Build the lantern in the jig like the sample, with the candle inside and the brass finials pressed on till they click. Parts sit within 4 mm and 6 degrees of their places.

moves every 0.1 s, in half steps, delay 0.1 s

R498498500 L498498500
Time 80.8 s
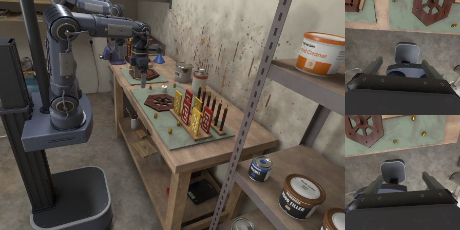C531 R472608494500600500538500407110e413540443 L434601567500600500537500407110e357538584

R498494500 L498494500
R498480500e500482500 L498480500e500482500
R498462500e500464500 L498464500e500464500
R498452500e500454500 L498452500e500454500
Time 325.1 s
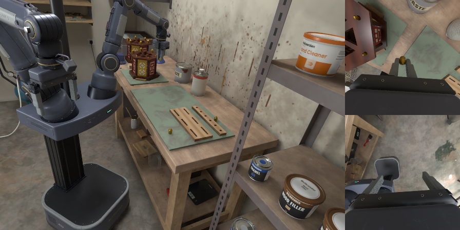C531 R420595403500600500453500412110e353527444 L491619634500600500581500442018e443530582

L473472610500488500500
L475478603502490500500
L478488591502490500500
L484500565502492500500
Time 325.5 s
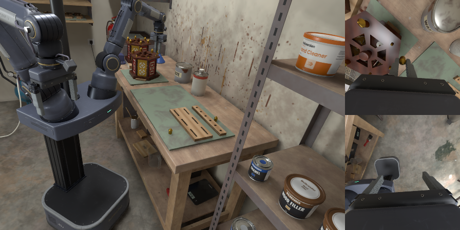C531 R420595403500600500453500412110e353527444 L485614656500600500586500448018e452537590

L492512532
L495512512
L496508502
L498502500
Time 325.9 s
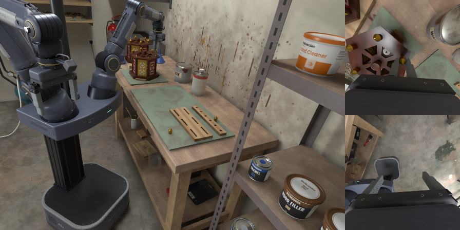C531 R420595403500600500453500412110e353527444 L484616663500600500587500451018e453540593

hold
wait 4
L498498496
hold
hold
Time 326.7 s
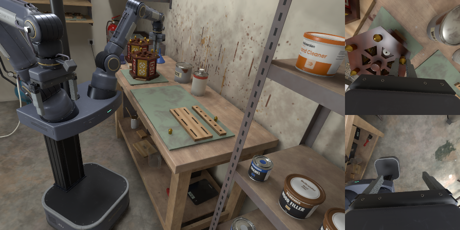C531 R420595403500600500453500412110e353527444 L484616663500600500587500451018e453540593

hold
L498504500
L496510500
L496514500
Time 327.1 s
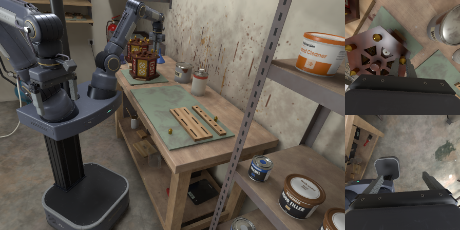C531 R420595403500600500453500412110e353527444 L484618663500600500587500451018e454540593

L498516500e495504508
L498518498
L498516500500500500510
L500508500500500500508
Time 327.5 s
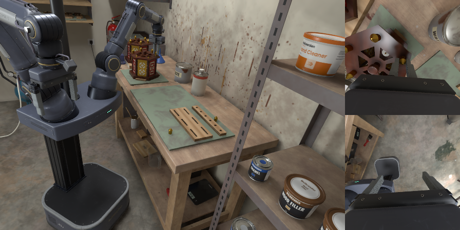C531 R420595403500600500453500412110e353527444 L484621663500600500587500451018e453541594

hold
L498498498
L498496498
L498486500
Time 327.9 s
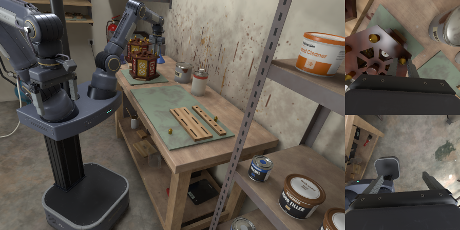C531 R420595403500600500453500412110e353527444 L484622663500600500587500451026e453541594

L500474502
L500468502
L500468502
L500480502
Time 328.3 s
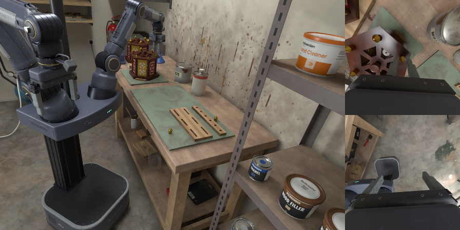C531 R420595403500600500453500412110e353527444 L484616664500600500587500451026e453540594

hold
hold
L498498500500500498474
hold
hold
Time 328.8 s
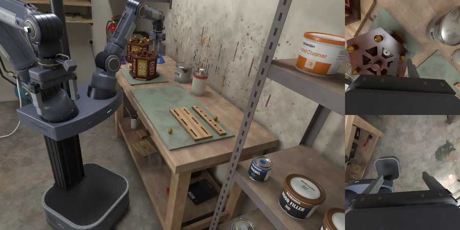C531 R420595403500600500453500412110e353527444 L484615664500600500587500451026e453540594

hold
hold
hold
L498500498
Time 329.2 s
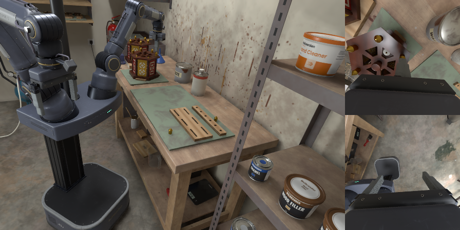C531 R420595403500600500453500412110e353527444 L484615664500600500587500451000e453540594

L498508498
L498516498
L498522500
L498530498
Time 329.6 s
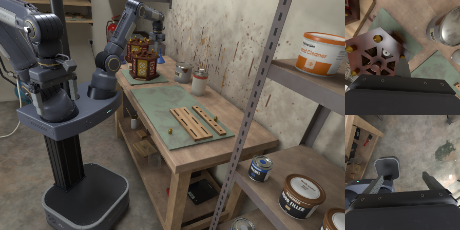C531 R419595403500600500453500412110e353527444 L484616664501600501587500451000e453540594

L498538498498500502500
L500542498
L500542500
hold
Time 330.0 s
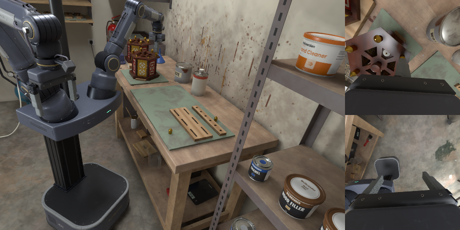C531 R419595402500600500453500412110e353527444 L484617664501600502587500451000e453540594

hold
hold
L500516496
L500492496
L502476498
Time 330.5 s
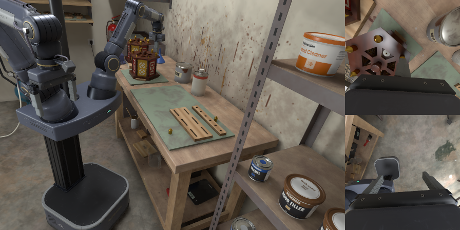C531 R419595403500600500453500412110e353528444 L484617664500600501587500451000e453540594

L503464492
L514466469500504498500
L532476444502508498540
L547496421502512498540
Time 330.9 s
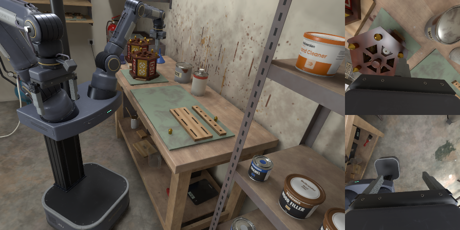C531 R420595403500600500453500412110e353527444 L487611660501600500586499449000e451537590

L556512405502514500540
L557520402502514498536
L559524402502514498500
L558526404502514498500
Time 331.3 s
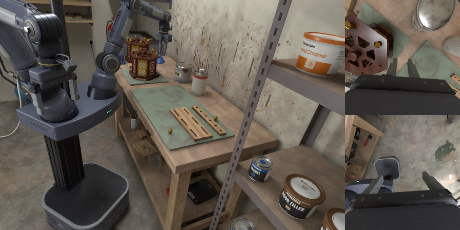C531 R420595403500600500453500412110e353527444 L499613640502600502581500441041e447532583

L558528404502514498500
L556526403502514498500
L559526400502516498500
L558526404502514496500
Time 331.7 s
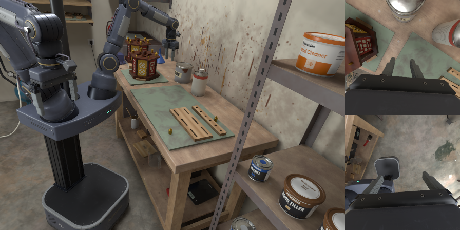C531 R420595403500600500453500412110e353527444 L512619620503600504574501433042e447532581

L561528402502514496500
L559528402500514498500
L559528402500514498500
L559526402502514496500
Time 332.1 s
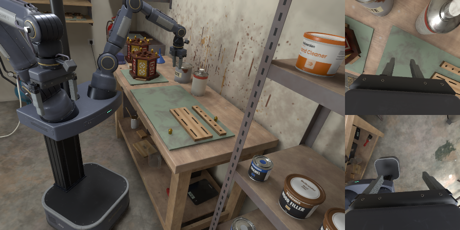C531 R420595403500600500453500412110e353527444 L525625599505600505567500425042e454534579

L556524403502514496500
L559526402502516496500
L558526404500514496500
L559526402500514496500
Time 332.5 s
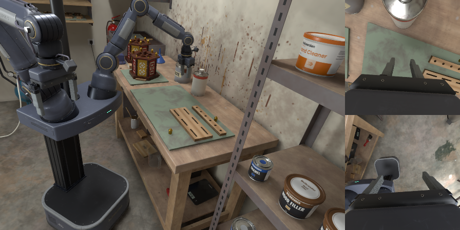C531 R420595403500600500453500412110e353527444 L538631579508600506558500419042e465538575

L559526402502514496500
L558526404502514496500
L558526406500514496500e559538464
L558526406500516496500e557544462
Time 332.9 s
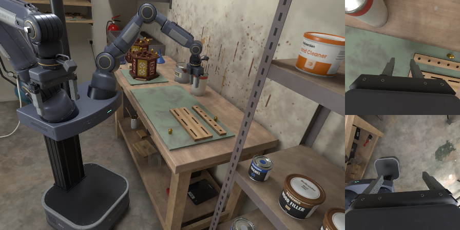C531 R420595403500600500453500412110e353527444 L551637558510599506550500413042e477545567

L558526404500514496500
L556524403502514496500
L556524403502514496500
L559526402500514496500
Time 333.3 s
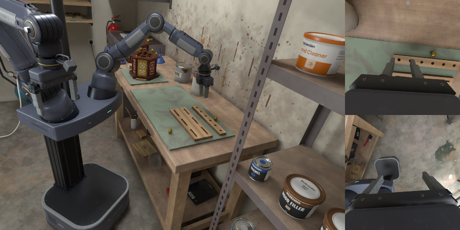C531 R420595403500600500453500412110e353527444 L564642538513599506540500408042e489555555

L558528404500514496500
L554532411500514496500
L545534423500512496500
L527530454
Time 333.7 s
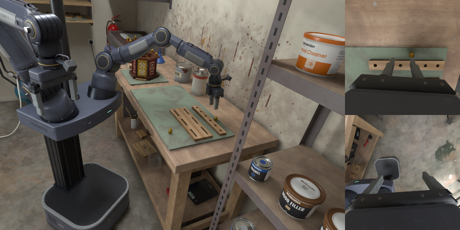C531 R420595403500600500453500412110e353527444 L576649518515599505531500405042e498571542

L511524481500504498500
L504514496
L500506500
hold
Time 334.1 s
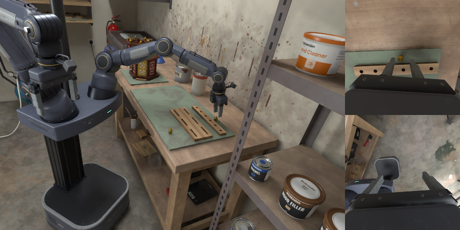C531 R420595403500600500453500412110e353527444 L579654514516599505529500404042e499576539

L498500502
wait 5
L498498502
hold
hold
L498504506
L495512510
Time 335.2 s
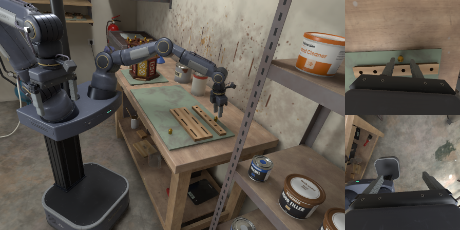C531 R420595403500600500453500412110e353527444 L579654514516599505529500404042e499576540

L497528510
L498538506
L498538502
L498524502
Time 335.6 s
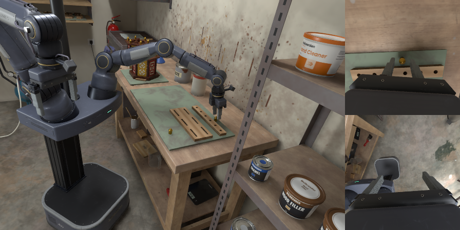C531 R420595403500600500453500412110e353527444 L579661515516599505529500404042e500578540

L498510502
hold
hold
L498498500500500500460
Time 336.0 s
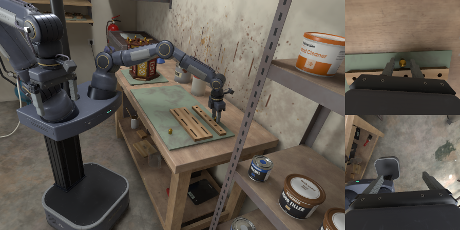C531 R420595403500600500453500412110e353527444 L579663515516599505529500404042e500579540

L498498500500500500460
L498498500500500500460
hold
L498498502500500500469
hold
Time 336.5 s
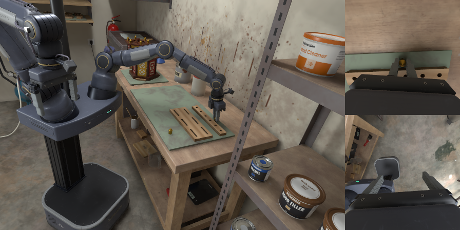C531 R420595403500600500453500412110e353527444 L579663515516599505529500404018e501579540

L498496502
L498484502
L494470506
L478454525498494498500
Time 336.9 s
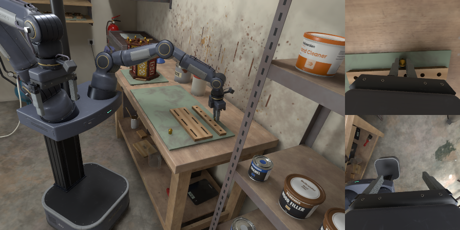C531 R420595403500600500453500412110e353527444 L579660516516599505529500404018e500577540

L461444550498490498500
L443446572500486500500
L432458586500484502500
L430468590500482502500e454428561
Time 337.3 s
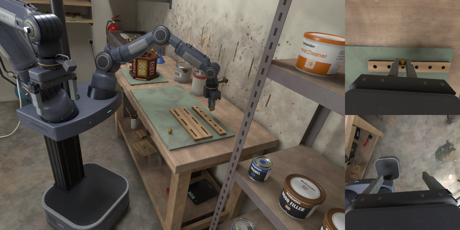C531 R419595403500600500453500412110e353527444 L568650529517598506537499407018e491559551

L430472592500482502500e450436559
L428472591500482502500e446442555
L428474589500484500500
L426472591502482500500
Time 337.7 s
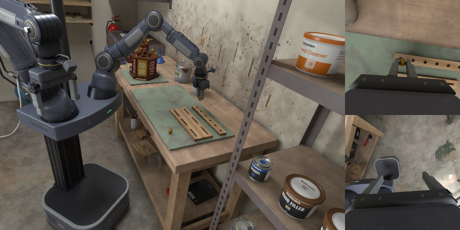C531 R420595403500600500453500412110e353527444 L553645548516598508549499413019e479546563

L428472591502482502500
L430472590500482502500
L428472593500482500500
L428474589500484500500
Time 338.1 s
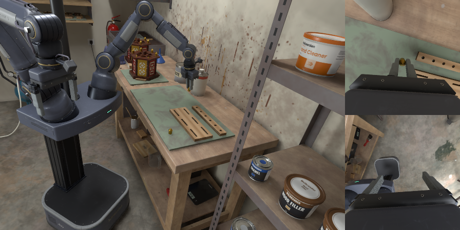C531 R420595403500600500453500412110e353527444 L538639567514598510560499420018e465537571

L428474589500484502500
L428472589500482502500
L428472589500482500500
L424472589500482500500
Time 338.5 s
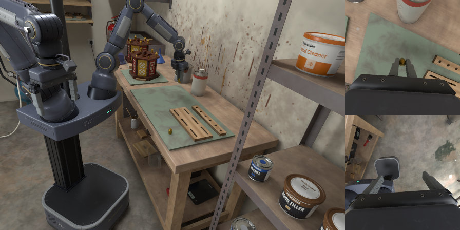C531 R420595403500600500453500412110e353527444 L523634586513599511569499428018e451531576

L422472589502482500500
L422472585502482500500
L420472583500482500500
L418472585500482500500
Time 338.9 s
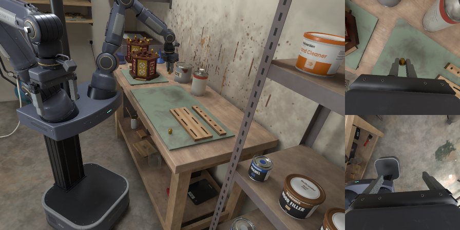C531 R420595403500600500453500412110e353527444 L506628604512598513578499438018e436527578

L419474581500484502500
L417474577500482502500
L413472578500482500500
L413472574500482500500
